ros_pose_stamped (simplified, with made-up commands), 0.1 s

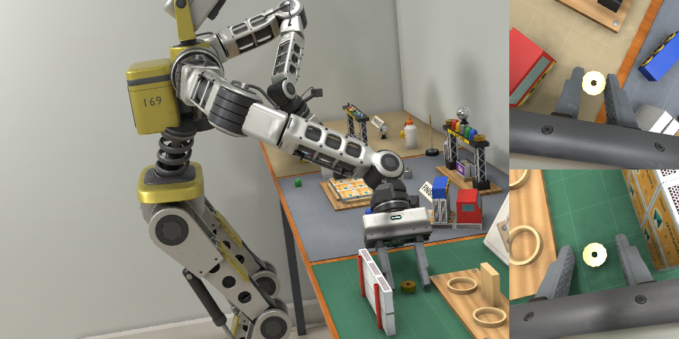R 348 -720 17, -6 -68 -73, -100 8 0, 47. L 364 41 52, 50 12 -86, 24 -97 0, 25. Base. Camera 73 -1685 542, 5 96 -29, 99 -9 -14
right_pose: {position: {x: 0.3476, y: -0.7204, z: 0.0175}, orientation: {x: 0.631, y: -0.684, z: 0.249, w: 0.270}}
right_gripper: {position: 0.0474}
left_pose: {position: {x: 0.3644, y: 0.0414, z: 0.0515}, orientation: {x: -0.956, y: -0.116, z: -0.267, w: 0.033}}
left_gripper: {position: 0.0247}
base: {forward: 0.0000, left: 0.0000, turn_left: 0.000}

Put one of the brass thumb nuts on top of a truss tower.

right_pose: {position: {x: 0.3475, y: -0.7202, z: 0.0175}, orientation: {x: 0.631, y: -0.684, z: 0.249, w: 0.270}}
left_pose: {position: {x: 0.3763, y: 0.0650, z: 0.0892}, orientation: {x: -0.953, y: -0.140, z: -0.266, w: 0.039}}
left_gripper: {position: 0.0222}
